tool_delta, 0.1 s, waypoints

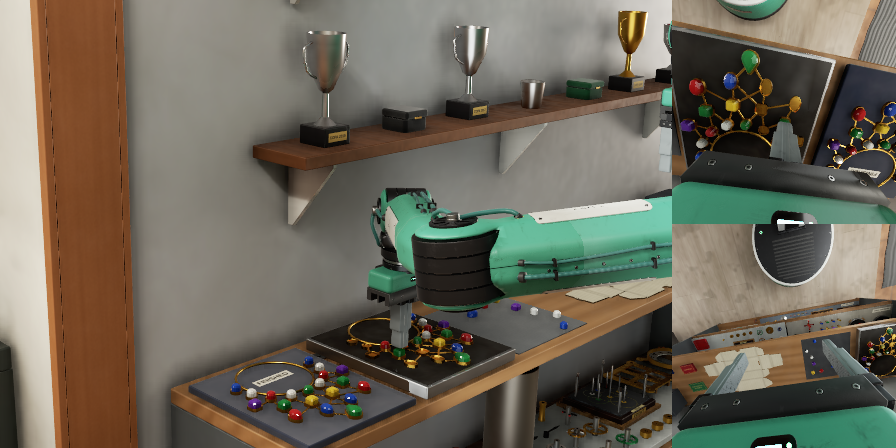R 587 359 1701, 0 100 0, -71 0 -71, 110. L 114 620 1530, 0 100 0, -70 0 -71, 0. Camera 671, 1 27 96, 100 -2 0

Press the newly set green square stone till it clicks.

R500499500500500500500 L500500510500500500500
